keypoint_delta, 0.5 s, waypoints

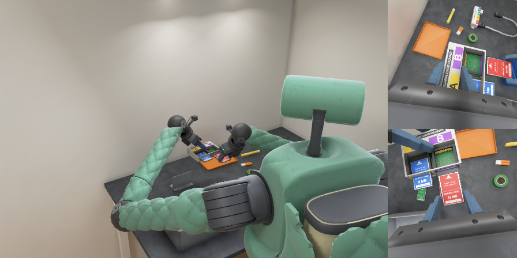R 134 939 1493, -29 86 41, 83 1 56, 53. L 19 935 1604, 53 77 36, 55 0 -83, 39. Base. Camera 1150, -1 46 89, 100 2 0

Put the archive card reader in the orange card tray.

R484500523507499506491498497 L500499500494500507505500491 B500500500
